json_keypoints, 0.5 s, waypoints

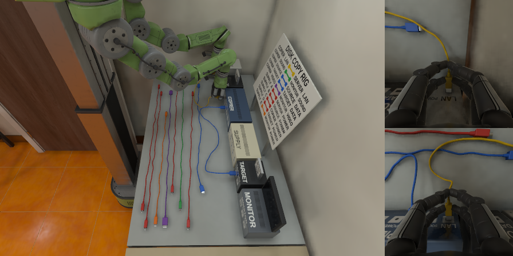R 471 138 848, -11 0 -99, -2 100 0, 0, tips 18 -3 146, 18 6 147, -18 11 146, -18 -13 146. L 470 361 848, -11 0 -99, 1 100 0, 0, tips 18 2 145, 18 -7 148, -18 -11 146, -18 12 145. Base. Camera 305 -777 1677, 3 63 -77, 100 -1 2
{"right": {"points": [484.0, 137.8, 967.8, 471.6, 127.6, 848.5, 471.1, 147.5, 848.5], "thumb": [18.5, -2.6, 146.4], "index": [18.4, 6.2, 147.5], "middle": [-18.4, 11.2, 145.6], "ring": [-18.4, -12.7, 145.6]}, "left": {"points": [482.8, 361.7, 967.2, 470.3, 371.5, 847.8, 470.0, 351.5, 847.9], "thumb": [18.4, 1.7, 145.4], "index": [18.4, -6.5, 147.7], "middle": [-18.4, -11.5, 145.6], "ring": [-18.4, 12.4, 145.1]}, "base": [0.0, 0.0, 0.000]}

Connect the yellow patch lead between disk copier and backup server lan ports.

{"right": {"points": [495.5, 137.1, 968.1, 483.3, 127.1, 848.7, 483.0, 147.1, 848.8], "thumb": [18.4, 31.2, 120.0], "index": [18.4, -41.5, 105.4], "middle": [-18.4, -33.8, 111.6], "ring": [-18.4, 32.9, 111.4]}, "left": {"points": [492.9, 362.3, 967.7, 481.8, 372.5, 848.2, 481.6, 352.0, 848.2], "thumb": [18.4, -30.3, 121.2], "index": [18.4, 41.2, 106.1], "middle": [-18.4, 33.4, 110.6], "ring": [-18.4, -31.9, 111.7]}, "base": [0.3, -0.3, 0.000]}
